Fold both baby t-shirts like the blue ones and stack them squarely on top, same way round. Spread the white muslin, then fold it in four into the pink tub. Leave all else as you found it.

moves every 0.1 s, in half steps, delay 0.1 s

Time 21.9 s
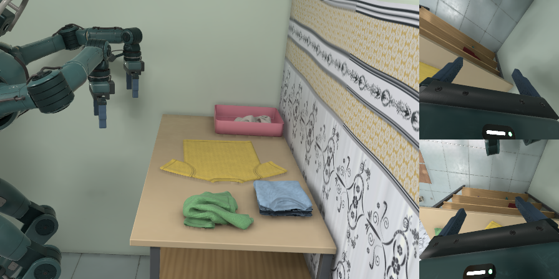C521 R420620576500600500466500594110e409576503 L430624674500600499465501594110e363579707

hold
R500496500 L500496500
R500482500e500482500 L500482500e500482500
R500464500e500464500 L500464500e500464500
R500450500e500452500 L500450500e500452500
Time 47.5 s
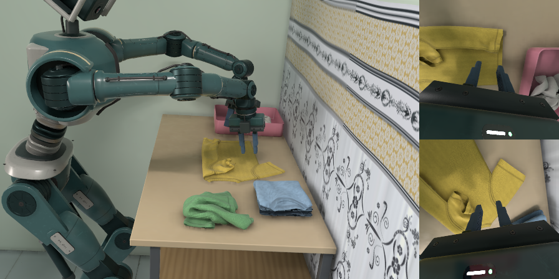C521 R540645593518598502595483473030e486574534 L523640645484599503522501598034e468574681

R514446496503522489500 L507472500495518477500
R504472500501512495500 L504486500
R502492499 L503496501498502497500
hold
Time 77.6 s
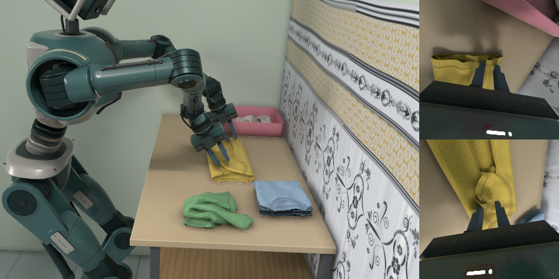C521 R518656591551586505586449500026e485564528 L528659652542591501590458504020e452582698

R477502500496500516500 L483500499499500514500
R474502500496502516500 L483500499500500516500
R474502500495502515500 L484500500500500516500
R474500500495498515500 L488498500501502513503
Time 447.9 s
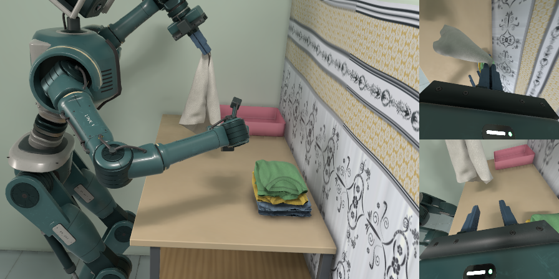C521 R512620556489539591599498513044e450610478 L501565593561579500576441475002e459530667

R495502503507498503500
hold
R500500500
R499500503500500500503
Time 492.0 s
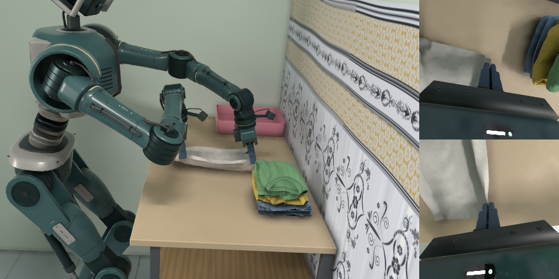C521 R485651587517598504501504400002e475609511 L543651586526597502501501400002e478584639

hold
hold
hold
hold
R500474512500498500500 L500476512499498503500
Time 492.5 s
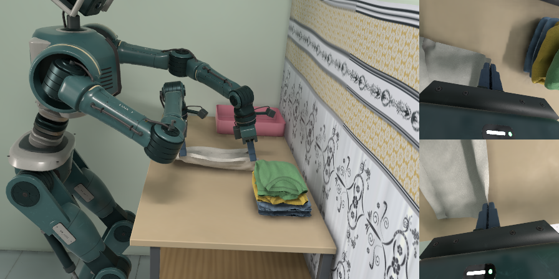C521 R485649587517598504501504400002e475608512 L543650587526597502501501400002e478584640

R498450524500496500500e529458524 L500450526499494503500
R497436530500494500500e537428526 L500436535497494502500
R497440525498494501500e530432522 L498440534497494502500
R499438522500494500500e520440521 L498438534497494502500
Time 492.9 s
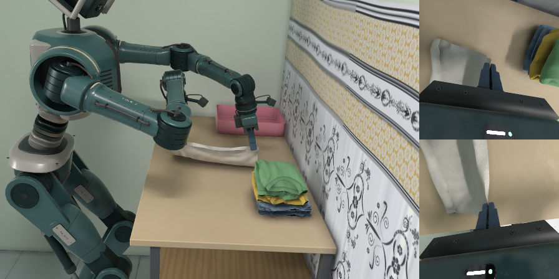C521 R485640592518598504504504400002e480600516 L543641592524597501504500400002e479580645

R500440519500492500500e516436518 L496442535498494504500
R499442514500492500500e512442512 L497442537498494504500
R498444508500492500500e507444507 L497444537498492504500
R499440503499486498500e504438500 L496442540497486502500
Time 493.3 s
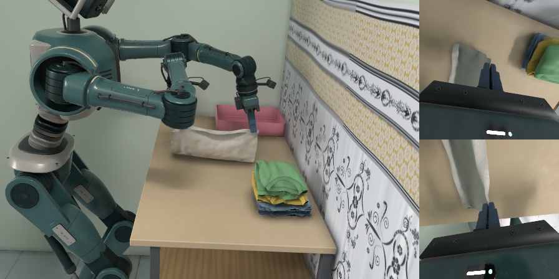C521 R485627595517598505509504400002e483588519 L542628599522597500509498400002e478573653

R500438500499480498500 L493440542496480500500
R501438497497476499500 L490438546496476500500
R502436496499474498500e496450493 L489436547496474500500
R501438495499474498500e493440488 L484438547494474501500
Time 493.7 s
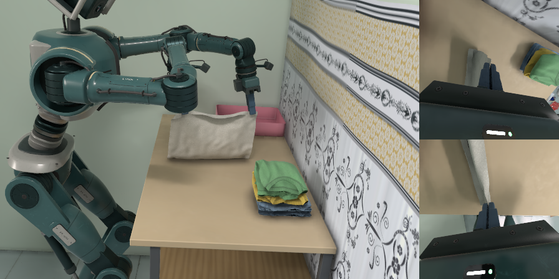C521 R485614595517598507524502403002e483577519 L541615608522598500523495403002e477567661

R501438495499474498500e492448491 L483440548494474501500
R500444493499474498500 L483444548494476501500
R500450493498474497500 L482448544495476503500
R502456492496474498500e492468491 L480454540497474502500
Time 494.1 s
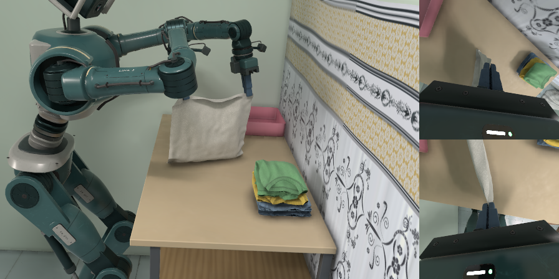C521 R485602594517598509541501409002e482567517 L537603618521598500540491409002e474561670

R503462493496474498500e488458488 L477460535496474500500
R503468493498472497500e489468486 L475470532494472501500
R504474491497468495500 L476474529495468503500e483482527
R505476490497466495500 L472478527496466505500e484482524
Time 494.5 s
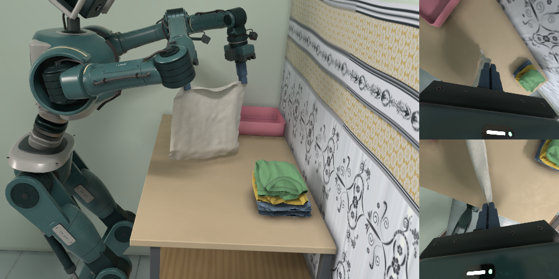C521 R485594592518598511561498421002e480560514 L531594626520598500560488421002e469557678

R506478491498466492500 L469480526497466502500e484482524
R508478490498466492500 L466480525497466502500
R510480489496464493500 L462480526495464503500
R512482488497464495500 L458480523495464503500
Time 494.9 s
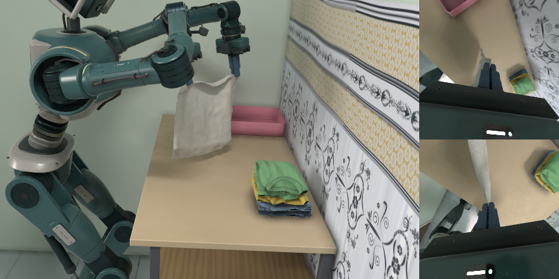C521 R487589590520597513577493436002e479559513 L525591631518598502576487436002e467554682

R512482488496466493500 L455482523495466503500
R513484487496466493500 L454484521498466504500
R515486486498466492500 L453486519496466505500
R517488485499464494500 L449488517495466503500
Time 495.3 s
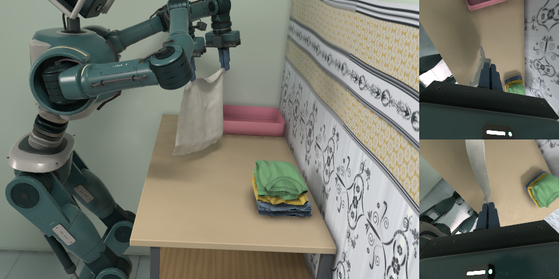C521 R489586588520597516590488458002e478559510 L516587635515599503590487458002e462553689

R517488485496466493500e490492480 L447488516495466503500
R518490484496466493500e486484478 L442490517497464502500
R518490484496466493500e488492477 L440494513495464503500
R519494481499464494500e493506481 L440496509495466503500
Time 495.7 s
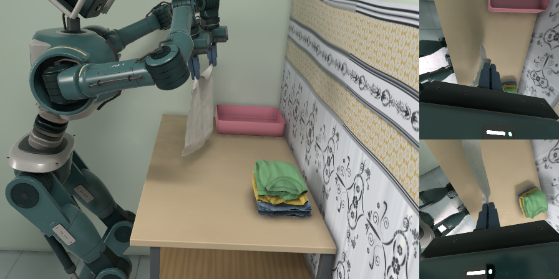C521 R494583584520596519597482485002e476558505 L503585639513599503598488486002e456552697

R518496484498466492500 L443498507496468505500
R513498490497480495500 L463498504498480504500
hold
R500502500
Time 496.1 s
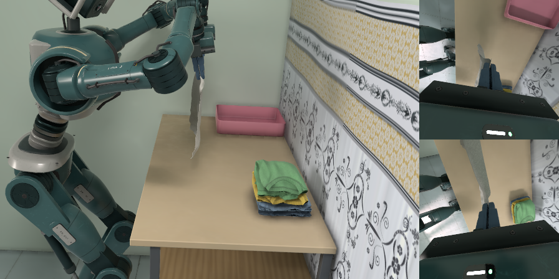C521 R496583582520596521598479500002e476560503 L495584640511599503599489501002e453551700

hold
hold
hold
hold
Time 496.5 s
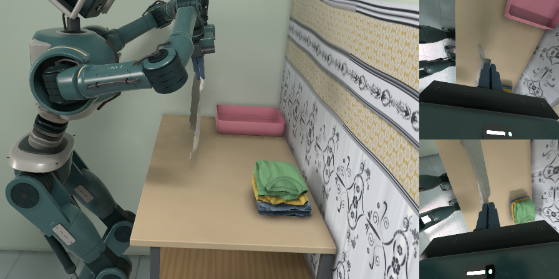C521 R496583582520596520598479500002e476560503 L495584639510599503599490501002e453551700

hold
hold
R500500500500498500500
hold
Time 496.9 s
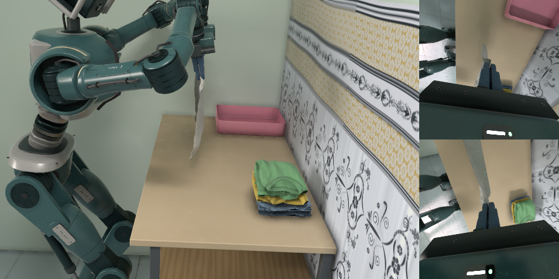C521 R496583582520596520598479500002e476560503 L495584639510599503599490501002e453551700

hold
hold
hold
hold
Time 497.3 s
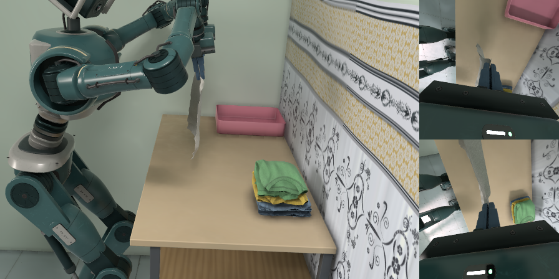C521 R496583582520596521598479501002e476560503 L495584639510599503599490501002e453551700

hold
hold
hold
hold
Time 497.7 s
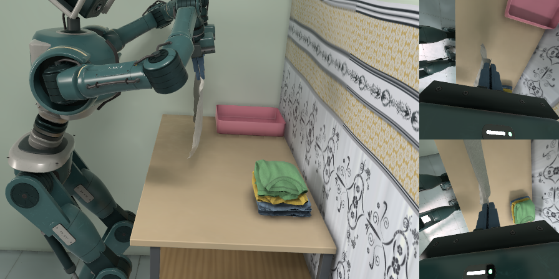C521 R496583582520596521598479501002e476560503 L495584639510599503599490501002e453551700

hold
hold
hold
hold
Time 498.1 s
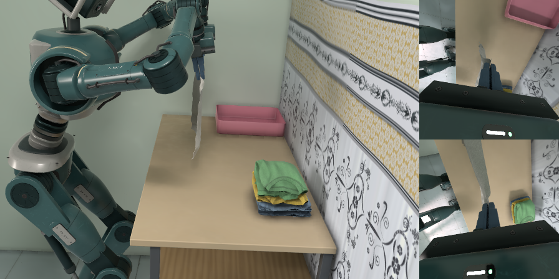C521 R496583582520596521598479501002e476560503 L495584639510599503599490501002e453551700

hold
hold
hold
hold
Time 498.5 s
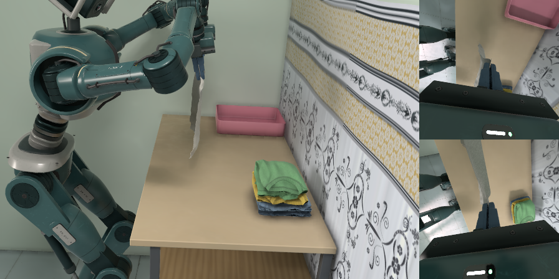C521 R496583582520596521598479501002e476560503 L495584639510599503599490501002e453551700

hold
hold
hold
hold
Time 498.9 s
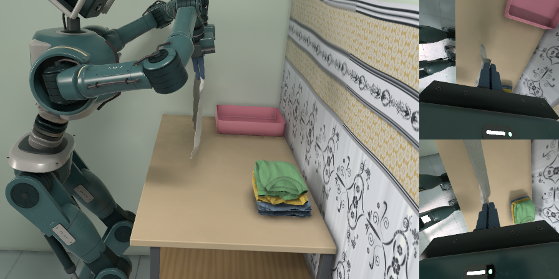C521 R496583582520596521598479501002e476560503 L495584639510599503599490501002e453551700

hold
hold
hold
hold
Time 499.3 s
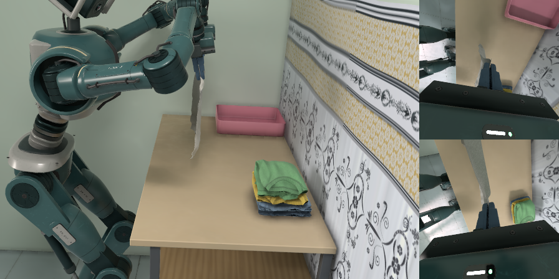C521 R496583582520596521598479501002e476560503 L495584639510599503599490501002e453551700

hold
hold
hold
hold
